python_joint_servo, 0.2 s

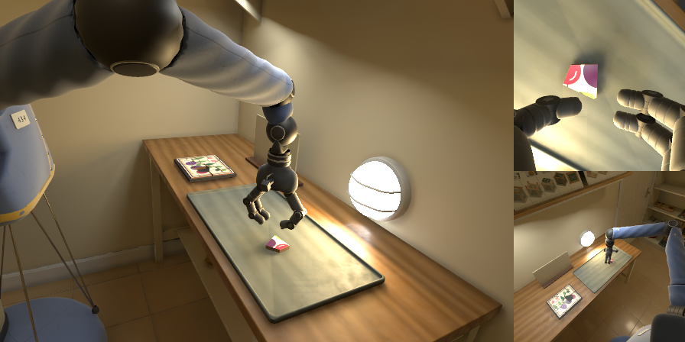R joints 117 44 -124 100 -72 15 10, 787 -349 59, 1 -1 -100, -67 74 -1, 40, tips 0 -33 159, 15 30 160, -15 29 160. Torso joints 516. Base. Camera 472 -1061 519, 31 87 -37, 95 -31 7
arm.servo_j([2.038, 0.775, -2.167, 1.746, -1.263, 0.265, 0.176])
arm.gripper.move(0.040)
arm.move_thumb(0.000, -0.033, 0.159)
arm.move_index(0.015, 0.030, 0.160)
arm.move_middle(-0.015, 0.029, 0.160)
torso.move(0.516)
base.move(0.000, 0.000, 0.000)

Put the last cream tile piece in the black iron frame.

arm.servo_j([2.042, 0.809, -2.199, 1.728, -1.251, 0.260, 0.091])
arm.gripper.move(0.049)
arm.move_thumb(0.000, -0.036, 0.160)
arm.move_index(0.015, 0.035, 0.161)
arm.move_middle(-0.015, 0.034, 0.161)
